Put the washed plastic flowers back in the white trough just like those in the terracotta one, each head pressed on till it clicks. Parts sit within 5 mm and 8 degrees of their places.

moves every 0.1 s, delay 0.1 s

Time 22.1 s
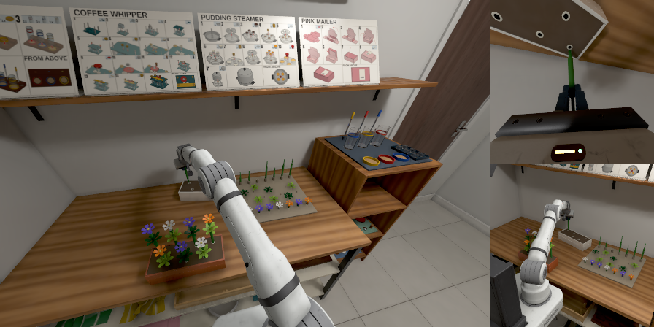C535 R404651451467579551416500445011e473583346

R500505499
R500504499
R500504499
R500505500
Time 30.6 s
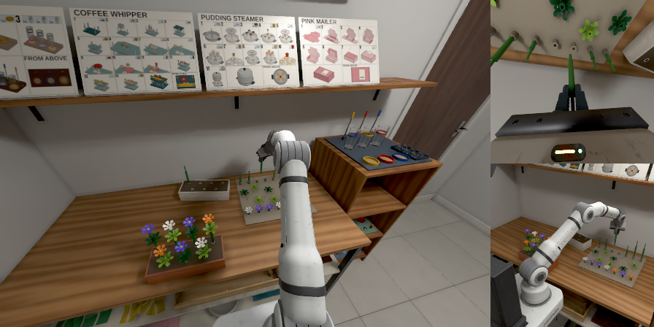C535 R518646466476587544412500453010e529568353

R445495480
R444495484
R444495487
R443495489
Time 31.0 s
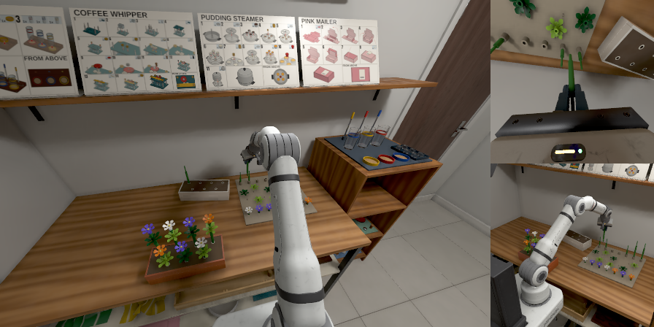C535 R495644458476587544412500453010e518560347

R442495491
R442494492
R442494493
R442494494
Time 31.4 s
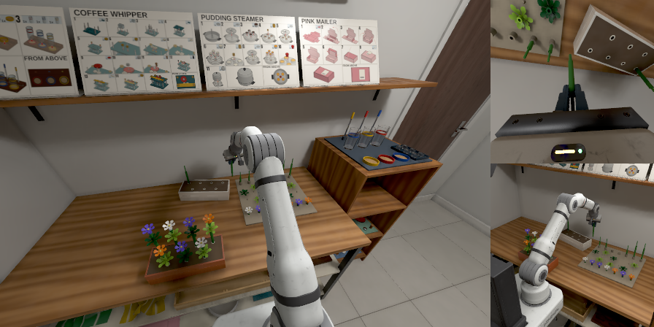C535 R471642455477587544412500453010e507559344

R442495495
R442496496
R442497496
R442500496
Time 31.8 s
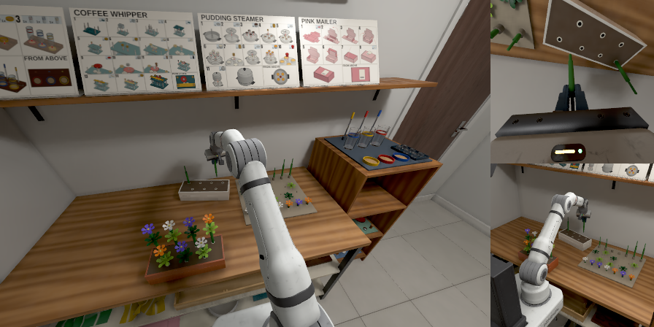C535 R447640453477587543412500453010e495563344

R444506497
R454516497
R466522498
R481518499
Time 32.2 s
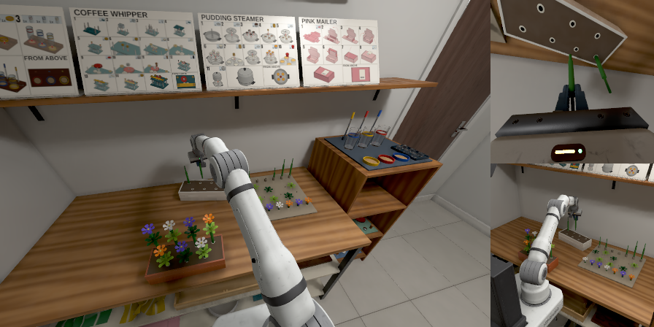C535 R426645451477587543412500453010e483573345

R493512500
R499507500
R501505499
hold
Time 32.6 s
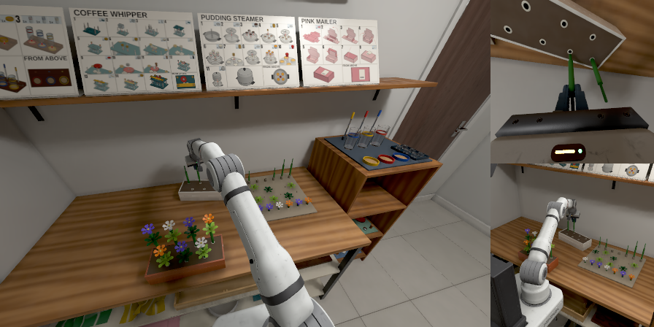C535 R422650451476587544412500453010e480577347

R500500500
hold
hold
hold
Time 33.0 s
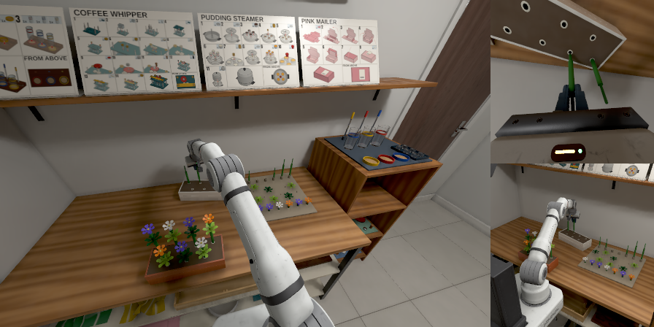C535 R422650451476587544412500453010e480577347

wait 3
R501501499501500500500
R501503499
R501504499
R500505500
